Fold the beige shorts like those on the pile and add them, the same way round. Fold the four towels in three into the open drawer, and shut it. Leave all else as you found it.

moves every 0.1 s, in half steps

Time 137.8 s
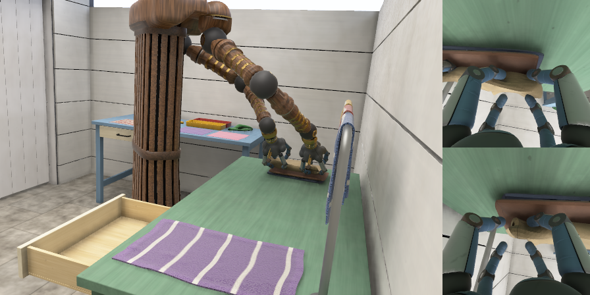C512 R635616692539575553456464582069t500455679i545500678m500544679r456500679e541511595 L589616710538576553418554480069t500545679i544500679m500456679r456500679e535517763

R489494480 L489494480
R489494480 L489496480r499500500
R489494480 L489496480
R490496482 L490496482
R488494483 L490494482
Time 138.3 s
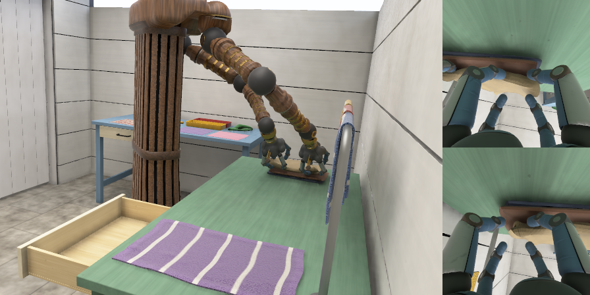C512 R633616687539575554456464582070t500455679i545500678m500545679r455500679e539507592 L587616704538576553418554480069t500545679i544500679m500456679r455500679e533517758

R488494483 L490494482
R490494482 L489494480
R490494482 L488496481
R488494483 L488496483
R488496483 L490494482
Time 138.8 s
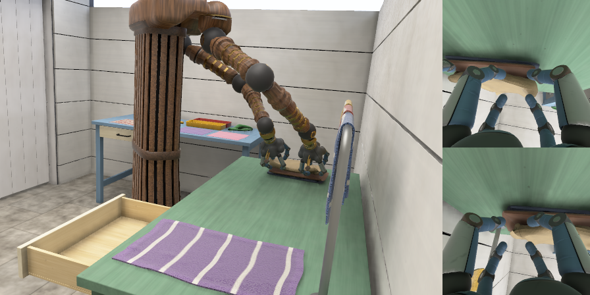C512 R631615681539575554456464582070t500455679i545500678m500545679r455500679e536504589 L585615699538576553419555480069t500545679i544500679m500456679r455500679e531517753

R488494483 L489494480
R489494480 L489494480
R490494482 L490496482
R490494482 L489496480
R490494482 L490494482e490492468
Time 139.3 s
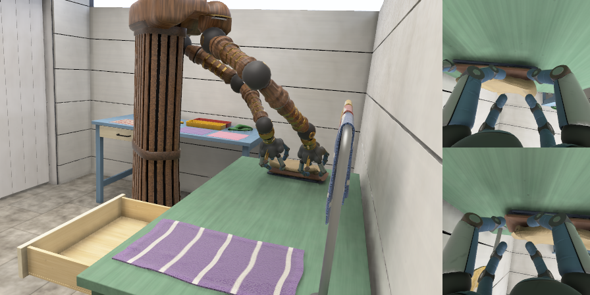C512 R629614675539575554456464582070t500455679i545500678m500545679r455500679e532502587 L582614693538576553418554480069t500545679i544500679m500456679r455500679e528517747

R490494482 L490494482
Re499496498
hold
R497498503
L496498501
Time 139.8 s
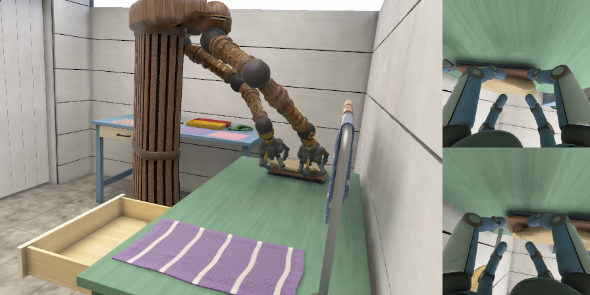C512 R628613673539575554456464582070t500455679i545500678m500545679r455500679e531501586 L582614691538576553418554480069t500545679i544500679m500456679r455500679e528516745

hold
hold
hold
R497496503
L497496503
hold
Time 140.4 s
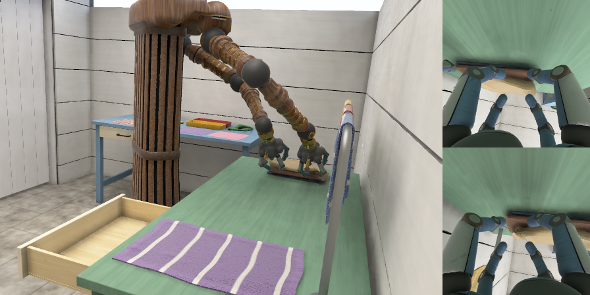C512 R628613673539575554456464582070t500455679i545500678m500545679r455500679e531501585 L582613691538576553418554480069t500545679i544500679m500456679r455500679e528516745

hold
hold
R494492500497502503500t500494500i505500501m500506500r494500500 L496492501498502501500t500505500i506500500m500494500r494500500
R492486496495502504500t500489500i511500501m500511500r489500500 L496486499497504503500t500511500i512500500m500489500r489500500
R490480495493502504500t500484500i516500500m500516500r484500500 L496482501496502506500t500516500i516500500m500484500r484500500
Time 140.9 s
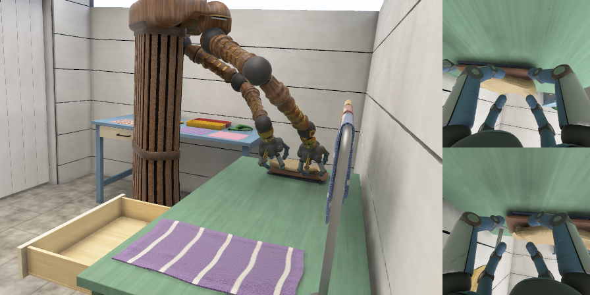C512 R627612673538577552457465583079t500450679i549500679m500549679r451500679e533498585 L581612691538577552418553481078t500549679i549500679m500451679r451500679e529515747

R487478494494502506500t500483500i518500500m500518500r482500500 L494480502494502506500t500518500i518500500m500482500r482500500
R486476490492502507500t500482500i519500500m500519500r481500500 L494478502494504506500t500518500i519500500m500481500r481500500
R486476490492502507500t500482500i519500500m500519500r481500500 L494478502492504507500t500518500i519500500m500481500r481500500
R486476488492502507500t500482500i519500500m500519500r481500500 L495476504492504507500t500518500i519500500m500481500r481500500
R482474489492502507500t500487500i514500500m500514500r486500500 L496474506492504509500t500513500i514500500m500485500r486500500
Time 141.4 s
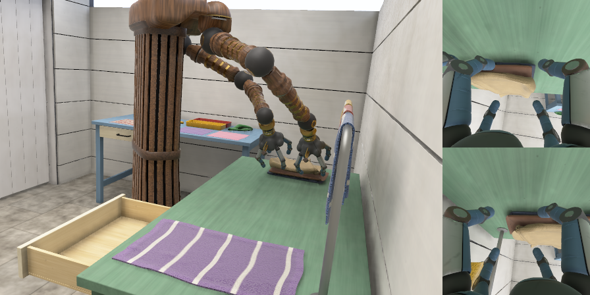C512 R624607669534582545461468587133t500423679i576500679m500576679r424500679e534489583 L581607691535582545414547480133t500577679i576500679m500424679r424500679e534512755

R481472487490504509500 L496472506490504509500m500491500r491500500
R481472487490504509500 L496472508490504509500
R481470485490504509500 L497472509490506509500e519484532
R476470485490502509500 L495470512490506509500
R476470483489502510500 L496468514490504509500
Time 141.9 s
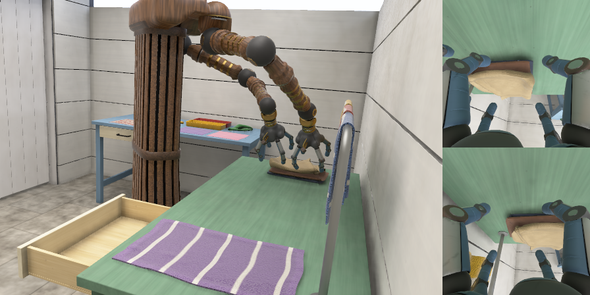C512 R619600665528589537467473591148t500416679i584500679m500584679r416500679e534479582 L580600692529589536409537481149t500584679i584500679m500416679r416500679e540509766

R473470481489504510500 L497468516490504509500
R471468482489504510500 L497470518490504509500
R470468480489504510500 L497470518489506512500
R471468482489502510500 L498468520489506512500
R470470480489502510500e508454504 L499470521490504509500e509488541
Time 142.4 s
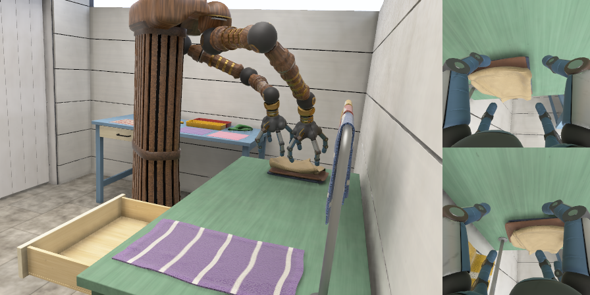C512 R612592659521594526473480594148t500416679i584500679m500584679r416500679e534467581 L580592696522594525405526483149t500584679i584500679m500416679r416500679e543507780

R468470479490504509500e506454504 L499470523490504509500e508488539
R466470479490504509500 L499470523491506511500e505492542
R466470479489504510500 L498470526489506512500e504494545
R466470479489502510500 L498472528490504509500
R466472479490502509500 L501472529490504509500
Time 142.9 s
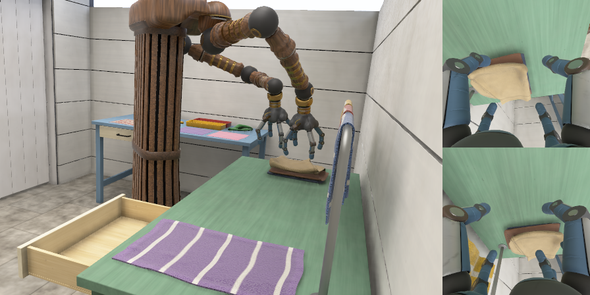C512 R604584652514598515477488597148t500416679i584500679m500584679r416500679e533454582 L580584702514598515402516486149t500584679i584500679m500416679r416500679e545505793

R464474480490504509500 L498474528490504509500
R466474479490504509500 L498474528490504509500
R466474479490502509500 L500476527492504509500
R467476481490502509500 L500476527492504509500
R469478483492502507500 L500478527492504507500
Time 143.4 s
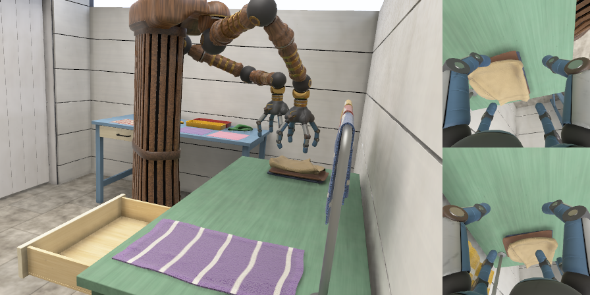C512 R595577646506600506481495598148t500416679i584500679m500584679r416500679e531445583 L580577709506600506401507489149t500584679i584500679m500416679r416500679e544505805

R470480485494502506500 L500480527494504506500
R472480484494502506500 L498482526494504506500
R474482485494502506500e502476508 L499482523496502506500e499492523
R477486488493502504500 L500486519496502506500
R486490494 L499490511
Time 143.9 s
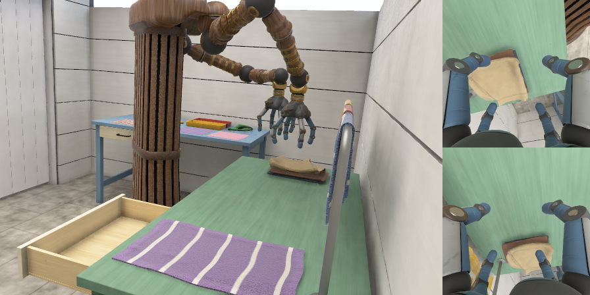C512 R588573642501600500483500599148t500416679i584500679m500584679r416500679e529437584 L581573716501600500400501492149t500584679i584500679m500416679r416500679e543504813

hold
R498498501501500502500
hold
hold
L497498503
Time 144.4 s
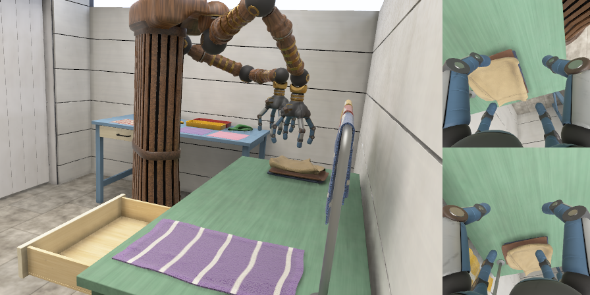C512 R587573641500600500483500599148t500416679i584500679m500584679r416500679e529437584 L581573716500600500400500492149t500584679i584500679m500416679r416500679e543504814

hold
R496498501 L497498503
L499500503
L499500503
hold
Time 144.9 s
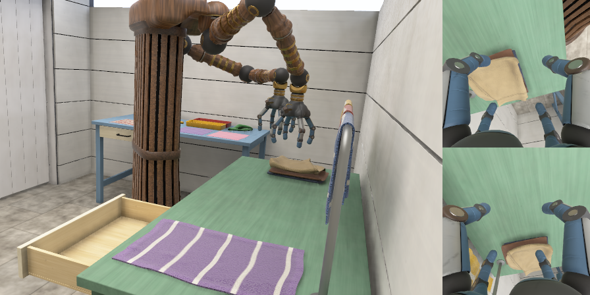C512 R587573641500600500483500599148t500416679i584500679m500584679r416500679e529437584 L581573716500600500400500492149t500584679i584500679m500416679r416500679e543504814

hold
L508504498500502500500t500505500i505500500m500495500r495500500
L517510494500504500500t500510500i511500500m500490500r490500500
L523512493500504500500t500513500i516500500m500485500r485500500
L527514491499504498500t500513500i514500500m500486500r486500500
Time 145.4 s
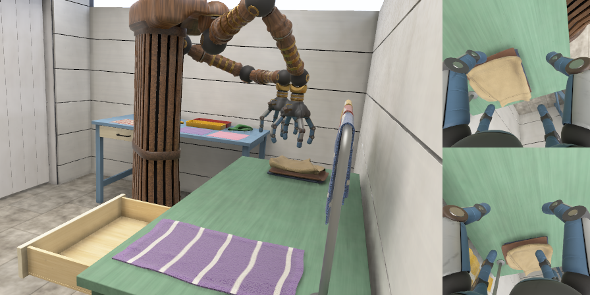C512 R587573641500600500483500599148t500416679i584500679m500584679r416500679e529437584 L585575715500600500400500494171t500595679i596500680m500404679r404500679e544504811

L529518491499504498500
L529520491500506500500
L529520491500506500500
L529522491499506498500
L527524491499506498500
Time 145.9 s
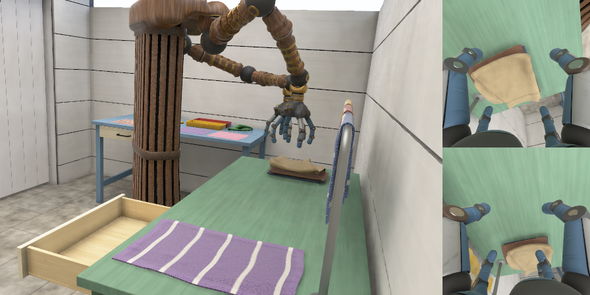C512 R587573641500600500483500599148t500416679i584500679m500584679r416500679e529437584 L594582712499600500400499500185t500602679i602500679m500398679r397500679e544505804

L527524491499506498500e503498470
L527526491499506498500e503496470
L525528492499506498500
L523528493499508498500
L521530493499508498500
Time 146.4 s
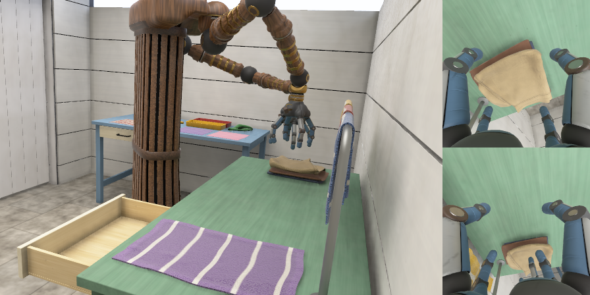C512 R587573641500600500483500599148t500416679i584500679m500584679r416500679e529437584 L602590709499600500400499507185t500602679i602500679m500398679r397500679e545505797

L519530494499508498500
L517530494499508498500
L516530497499508498500
L513530496499508498500
L511530496499508498500
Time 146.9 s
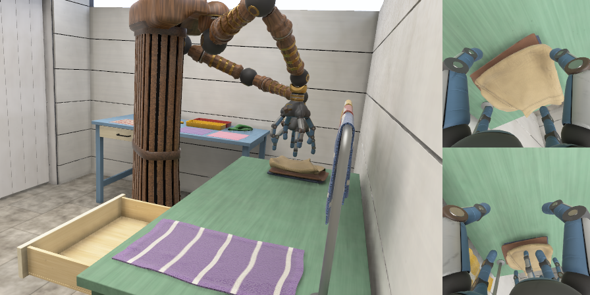C512 R587573641500600500483500599148t500416679i584500679m500584679r416500679e529437584 L607599708500600500401500514185t500602679i602500679m500398679r397500679e544508790

L507532496499508498500
L505532496499506498500
L506528498499506498500
L506526498500508500500
L504528499500508500500e494502468
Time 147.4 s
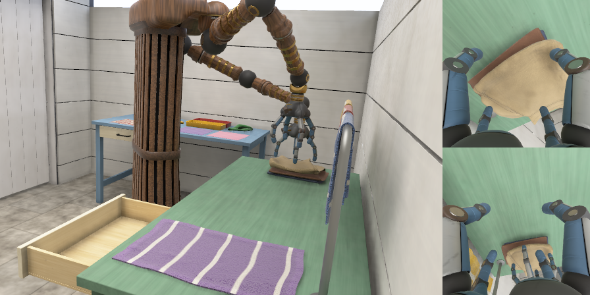C512 R587573641500600500483500599148t500416679i584500679m500584679r416500679e529437584 L609608707499600500402499521185t500602679i602500679m500398679r397500679e542511783

L502528499499508498500
L500524500499506498500
L498522501500506500500
L498522501499506498500
L497520499499506498500
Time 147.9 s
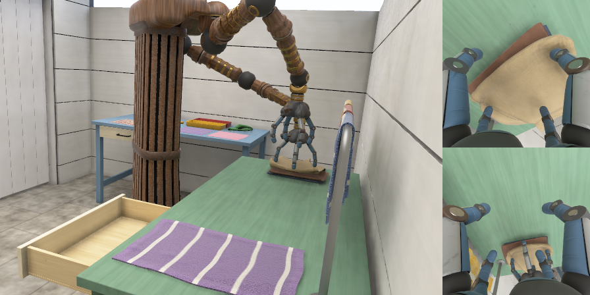C512 R587573641500600500483500599148t500416679i584500679m500584679r416500679e529437584 L610615706500600500404500527185t500602679i602500679m500398679r397500679e540513779

L498518501500506500500
L498516501500506500500
L496514501499506498500
L496512499499506498500
L496512501
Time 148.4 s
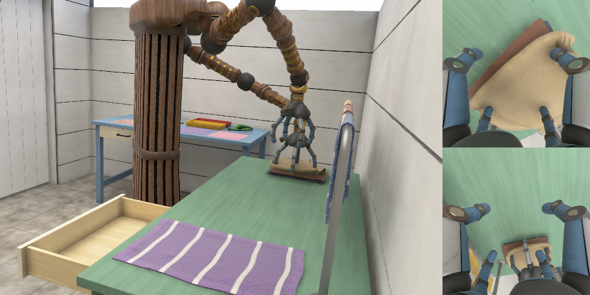C512 R587573641500600500483500599148t500416679i584500679m500584679r416500679e529437584 L610619706500600500405500533185t500602679i602500679m500398679r397500679e539515776

L496510499500504500500t500500499
L496508501
L496506501499502498500
L496504501499502498500m501501500
Lr501499500
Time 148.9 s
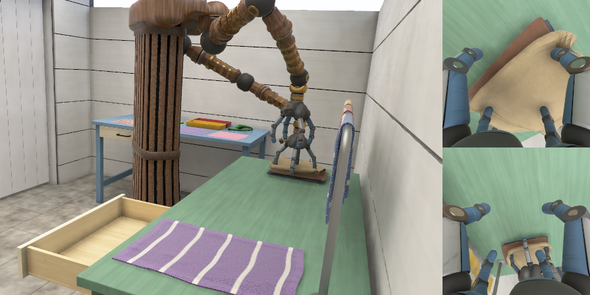C512 R587573641500600500483500599148t500416679i584500679m500584679r416500679e529437584 L610621706500600500406500534186t500603678i602500679m499397679r397501679e538516774

Lt500499501
L496502501
L495500497r501499500
L492498494
L491498492t500498501m502501500r502499500
L493500492r502499500
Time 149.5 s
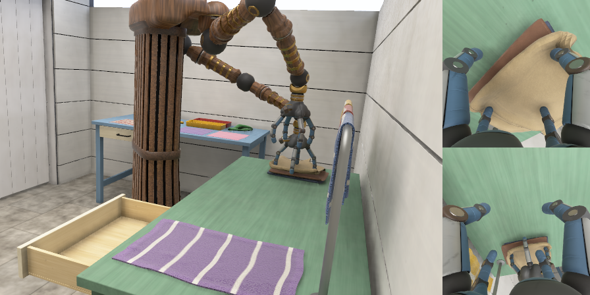C512 R587573641500600500483500599148t500416679i584500679m500584679r416500679e529437584 L610621705500600500406500534185t500602679i602500679m499397679r397500679e538516774

L493500490m502501500
L491500490
L491500490
L491500490m503501500
L493500490
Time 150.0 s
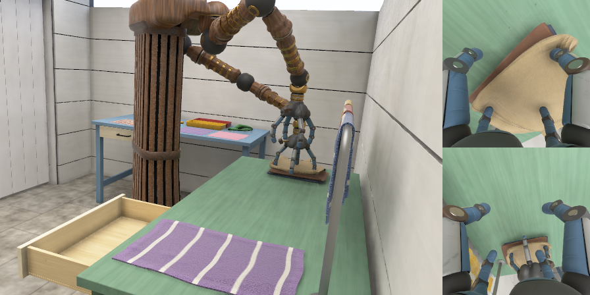C512 R587573641500600500483500599148t500416679i584500679m500584679r416500679e529437584 L609621703500600500406500534184t500602679i602500679m499398679r398499678e538516772

L493498490r502500501
L491498490
L491500492m503500501
Lt500500499m502499501r502501501
L495498497
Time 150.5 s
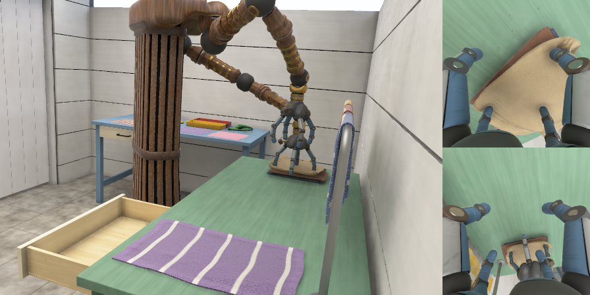C512 R587573641500600500483500599148t500416679i584500679m500584679r416500679e529437584 L608621701500600500406500534184t500602679i602500679m500398679r398499679e538516771

hold
Lm503499500
Lt500498500m502500499
L494490500t500492501i494500500m501505500r507500500
L494478500t500488501i489500500m500510500r512500500
L494468502500500500500m500511500e510482505
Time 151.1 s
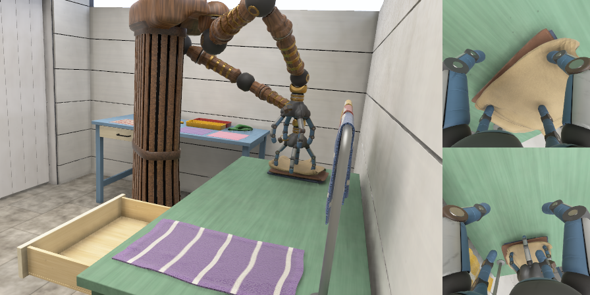C512 R587573641500600500483500599148t500416679i584500679m500584679r416500679e529437584 L608618700500600500406500534169t500593679i595500679m500405679r406500679e538515772

L493462504500498500500t500493500i490500500m500511500r511500500
L489456506t500496500i497500500m500509500r504500500
L488454508500498500500t500496500i496500500m500504500r505500500
L484450509501496502500t500496500i497500500m500503500
L478448511t500500499
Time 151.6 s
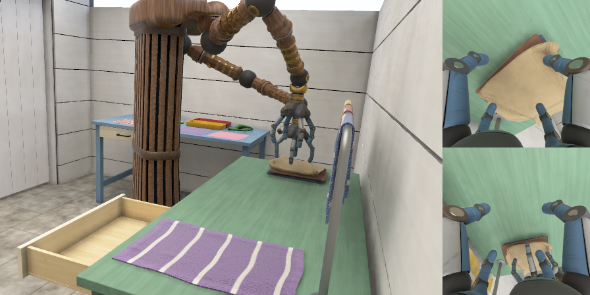C512 R587573641500600500483500599148t500416679i584500679m500584679r416500679e529437584 L605606702500600500405500532152t500586679i587500679m500414679r414500679e542511781

L475446512498498501500t500499500i497500500
L471446516500498500500t500499500i494500500m500506500r507500500e510480539
L469446521501496502500t500500501i500499500m500500499r501500500e510478537
L465444522t500498500i497500500m500504500r504500500e508482537
L461444521501498502500t500499500i501500500m500498500r497500500e505484541
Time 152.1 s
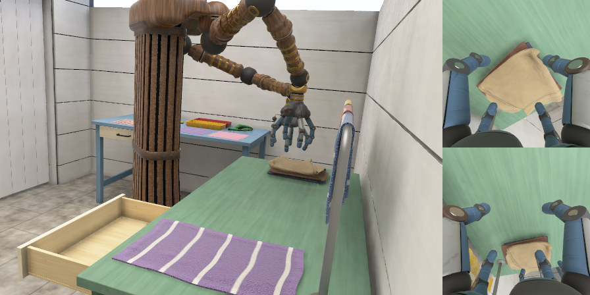C512 R587573641500600500483500599148t500416679i584500679m500584679r416500679e529437584 L598591707501600500405501530148t500585679i584500679m500417679r418500679e544507795

L459446522501498502500e503486537
L455448525501498502500e502488537
L454450525501498502500e500490538
L455454525501498502500m500499500e500488534
L457458524501498502500e500488532
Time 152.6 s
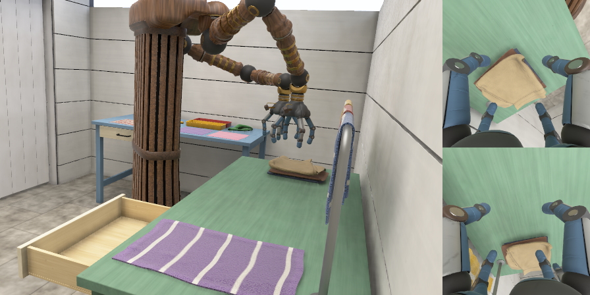C512 R587573641500600500483500599148t500416679i584500679m500584679r416500679e529437584 L586578713501600500404501528149t500584679i584500679m500416679r415500679e544503808

L461464521501498502500e500490525
L466468517501498502500
L478480511t500501500
L489492506
hold
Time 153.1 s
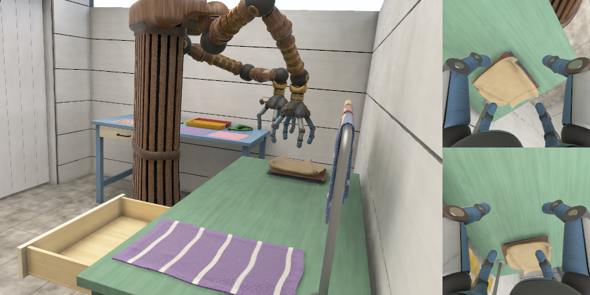C512 R587573641500600500483500599148t500416679i584500679m500584679r416500679e529437584 L581573716501600500404501527149t500585679i584500679m500416679r415500679e544502815

hold
hold
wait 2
L497498499
hold
hold
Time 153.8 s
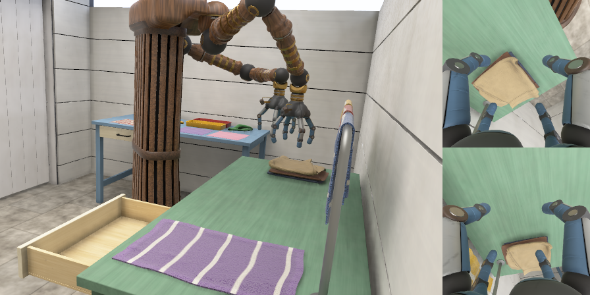C512 R587573641500600500483500599148t500416679i584500679m500584679r416500679e529437584 L581573716500600500404500527150t500585679i584500679m500416679r415500679e544502814

hold
B500500499
B500499495
B499497487
B499495479
B499493472
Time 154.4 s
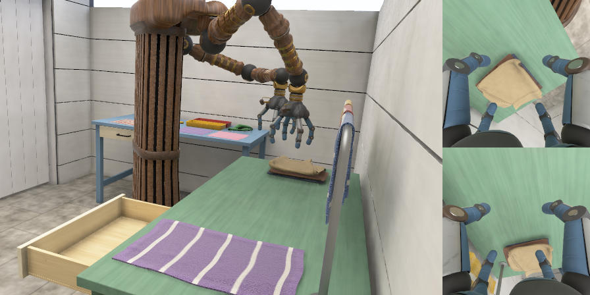C512 R584573636500600500487500599148t500416679i584500679m500584679r416500679e524437580 L580573710500600500405500530150t500585679i584500679m500416679r415500679e547502809

B498491466
B497489459
B497488452
B497487446
B496485440
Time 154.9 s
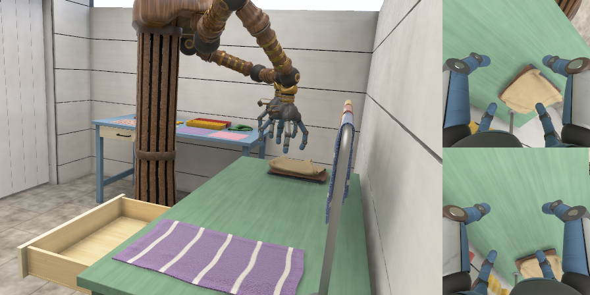C512 R568573608500600500503500600148t500416679i584500679m500584679r416500679e499437563 L576573682500600500411500545150t500585679i584500679m500416679r415500679e560502785

B496484435
B496483431
B495482427
B495481423
B495481420
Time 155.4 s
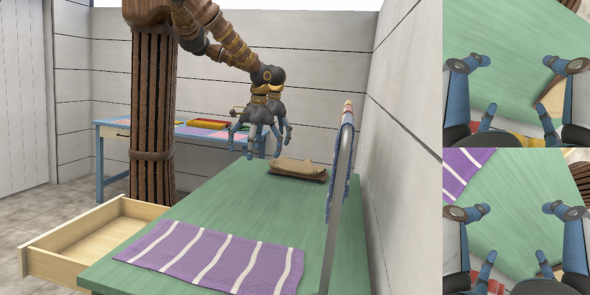C512 R532573570500600500530500595148t500416679i584500679m500584679r416500679e453437545 L560573639500600500426500567150t500585679i584500679m500416679r415500679e571502743

B495481419
B494480418
B494479417
B494479416
B495480417
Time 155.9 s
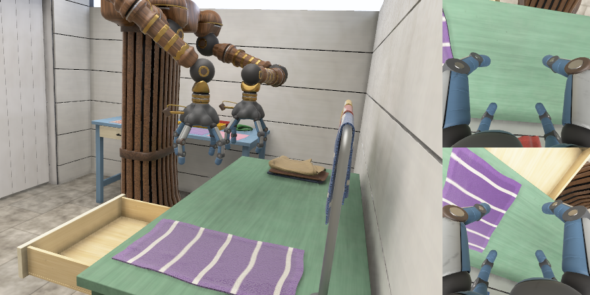C512 R478573540500600500558500582148t500416679i584500679m500584679r416500679e396437541 L527573597500600500451500587150t500585679i584500679m500416679r415500679e570502693

B495481419
B495481421
B495481423
B495482427
B495483431
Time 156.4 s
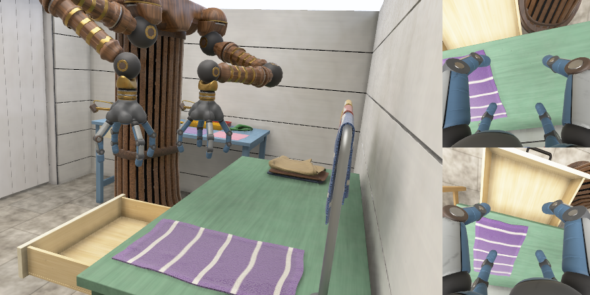C512 R422573528500600500579500561148t500416679i584500679m500584679r416500679e344437553 L485573569500600500478500598150t500585679i584500679m500416679r415500679e554502647

B496484436
B497486441
B497487446
B497488452
B498490459
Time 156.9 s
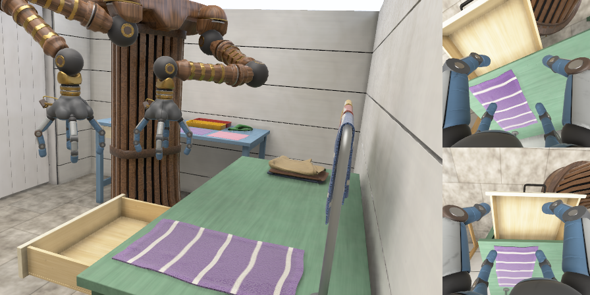C512 R380573530500600500591500542148t500416679i584500679m500584679r416500679e309437571 L450573556500600500500500600150t500585679i584500679m500416679r415500679e535502618

B498492466
B498494473
B499495481
B500497488
hold
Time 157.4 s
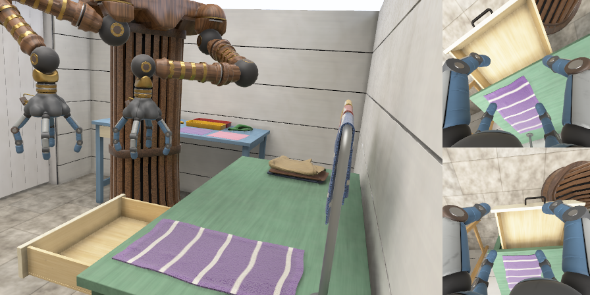C512 R362573534500600500594500534148t500416679i584500679m500584679r416500679e295437581 L434573554500600500509500600150t500585679i584500679m500416679r415500679e524502607

hold
hold
hold
hold
hold
